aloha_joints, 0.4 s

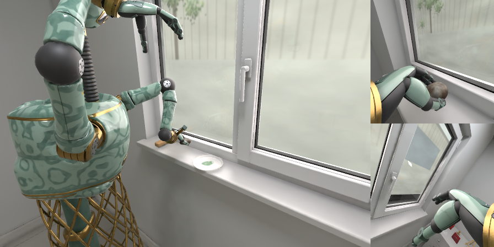R joints 163 32 99 80 -78 -107 72, 301 -115 1516, 37 25 -90, 92 -25 31, 81, tips 13 -10 103, 18 89 104, 3 90 105. L joints 113 14 22 128 -112 -89 -125, 358 289 1055, 63 32 -71, 33 -94 -13, 38, tips 14 -13 104, 18 -64 105, 3 -63 105. Torso joints 845. Camera 331 -673 1495, 3 94 -34, 100 -5 -4
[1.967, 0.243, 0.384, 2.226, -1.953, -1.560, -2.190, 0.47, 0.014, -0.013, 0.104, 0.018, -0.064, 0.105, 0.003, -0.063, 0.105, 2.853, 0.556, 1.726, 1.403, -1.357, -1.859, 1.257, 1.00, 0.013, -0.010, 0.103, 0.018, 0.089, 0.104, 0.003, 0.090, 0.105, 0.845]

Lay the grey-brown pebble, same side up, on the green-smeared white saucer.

[1.971, 0.151, 0.387, 2.214, -2.135, -1.528, -2.260, 0.29, 0.015, -0.028, 0.102, 0.018, -0.054, 0.103, 0.004, -0.059, 0.104, 2.854, 0.555, 1.727, 1.400, -1.357, -1.860, 1.255, 1.00, 0.013, -0.010, 0.103, 0.018, 0.089, 0.104, 0.003, 0.090, 0.105, 0.845]
